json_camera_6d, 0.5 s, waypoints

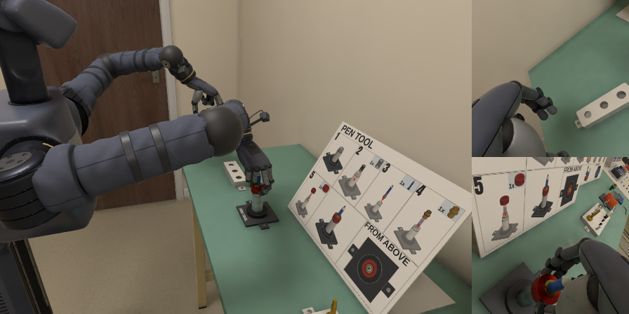R 63 85 915, -1 90 43, 57 36 -74, 32, tips 14 22 124, 24 69 125, 6 69 125, -10 43 56, -22 42 51. L -98 -143 1112, -1 90 43, -95 12 -28, 50, tips 15 -14 124, 24 -79 126, 6 -79 125, -10 -40 66, -21 -39 59. Base. Camera 564, 1 -90 -43
{"right": {"position": [0.063, 0.085, 0.915], "rotation": [0.821, -0.243, 0.517, 0.571, 0.357, -0.739], "gripper": 0.032, "thumb": [0.014, 0.022, 0.124], "index": [0.024, 0.069, 0.125], "middle": [0.006, 0.069, 0.125], "ring": [-0.010, 0.043, 0.056], "little": [-0.022, 0.042, 0.051]}, "left": {"position": [-0.098, -0.143, 1.112], "rotation": [0.302, 0.413, -0.859, -0.953, 0.125, -0.275], "gripper": 0.050, "thumb": [0.015, -0.014, 0.124], "index": [0.024, -0.079, 0.126], "middle": [0.006, -0.079, 0.125], "ring": [-0.010, -0.040, 0.066], "little": [-0.021, -0.039, 0.059]}, "base": [0.000, 0.000, 0.000]}

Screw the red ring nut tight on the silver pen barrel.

{"right": {"position": [0.063, 0.085, 0.916], "rotation": [0.957, 0.133, -0.258, -0.290, 0.409, -0.865], "gripper": 0.017, "thumb": [0.019, 0.042, 0.119], "index": [0.023, 0.057, 0.123], "middle": [0.006, 0.061, 0.123], "ring": [-0.010, 0.043, 0.055], "little": [-0.022, 0.041, 0.051]}, "left": {"position": [-0.097, -0.143, 1.112], "rotation": [0.302, 0.412, -0.860, -0.953, 0.124, -0.276], "gripper": 0.050, "thumb": [0.015, -0.014, 0.124], "index": [0.024, -0.079, 0.126], "middle": [0.006, -0.080, 0.126], "ring": [-0.010, -0.040, 0.065], "little": [-0.021, -0.039, 0.059]}, "base": [0.000, 0.000, 0.001]}
